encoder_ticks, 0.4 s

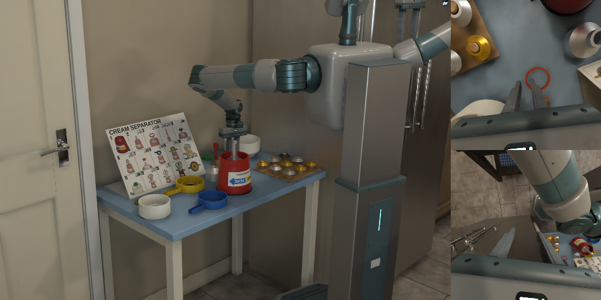R joints 51 135 2 131 154 -108 31, 132 -397 618, 0 0 -100, 0 100 0, 60. L joints 83 22 -119 83 -93 59 -116, 632 131 28, 0 1 -100, -1 100 1, 25. Torso joints 785. Base. Camera -1439 1388 883, 82 -48 -32, -51 -86 0
2630,3581,2073,3539,3803,818,2399,60,2993,2295,700,2989,988,2719,727,25,785,0,0,2048

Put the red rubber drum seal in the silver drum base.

2630,3581,2073,3539,3803,818,2399,60,2966,2286,696,2960,977,2702,718,25,785,0,0,2048
